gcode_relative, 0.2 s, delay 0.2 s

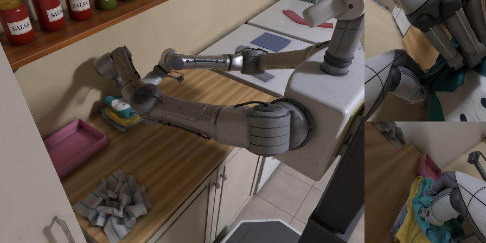R 723 106 73, 23 20 -95, 2 98 21, 4, tips 18 44 133, 23 64 135, 7 64 135, -11 60 131. L 836 104 72, 26 5 -96, 2 100 6, 1, tips 18 -46 132, 21 -65 136, 6 -63 136, -11 -59 131. Base. Camera -122 761 915, 51 -54 -67, -73 -68 0

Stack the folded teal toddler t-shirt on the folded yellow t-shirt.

T1 G91 G1 X-0.1 Y-1.9 Z-0.8 A0.4 B-0.4 C0.0 S22.7
T1 M100 (thumb) -0.6 -4.2 -0.3
T1 M100 (index) 0.4 2.9 0.1
T1 M100 (middle) 0.0 3.2 0.2
T1 M100 (ring) 0.0 2.5 0.0
T2 G91 G1 X-0.3 Y-1.8 Z-0.5 A0.6 B-0.4 C0.0 S22.8
T2 M100 (thumb) -0.8 4.7 0.3
T2 M100 (index) 1.3 -2.4 -0.3
T2 M100 (middle) 0.2 -2.3 -0.2
T2 M100 (ring) 0.0 -3.1 -0.1
